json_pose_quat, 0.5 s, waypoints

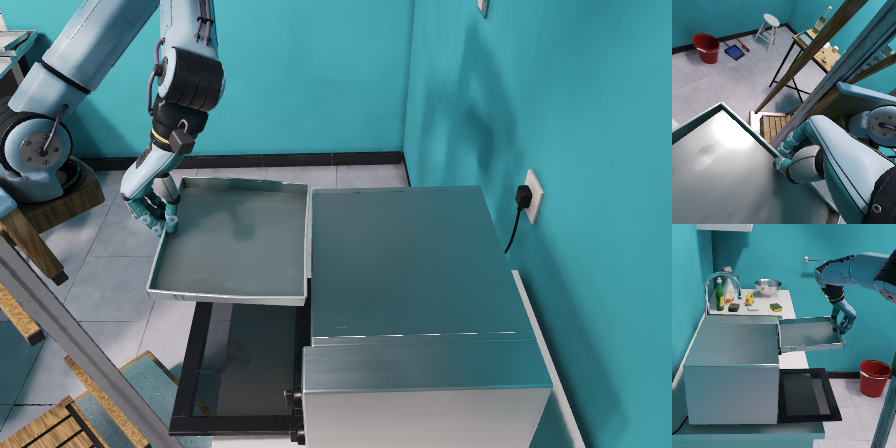R 235 -426 322, 9 -16 -98, -83 54 -17, 0, tips 16 41 124, 20 54 126, 3 50 123, -12 47 120, -28 49 109. Camera -72 -1087 893, 55 53 -64, 69 -73 -1
{"arm": {"position": [0.235, -0.426, 0.322], "rotation": [0.003, -0.471, 0.877, -0.095], "gripper": 0.000, "thumb": [0.016, 0.041, 0.124], "index": [0.020, 0.054, 0.126], "middle": [0.003, 0.050, 0.123], "ring": [-0.012, 0.047, 0.120], "little": [-0.028, 0.049, 0.109]}}

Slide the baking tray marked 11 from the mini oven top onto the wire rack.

{"arm": {"position": [0.230, -0.420, 0.230], "rotation": [0.001, -0.477, 0.874, -0.094], "thumb": [0.022, 0.082, 0.097], "index": [0.018, 0.025, 0.110], "middle": [0.005, 0.042, 0.120], "ring": [-0.011, 0.043, 0.119]}}
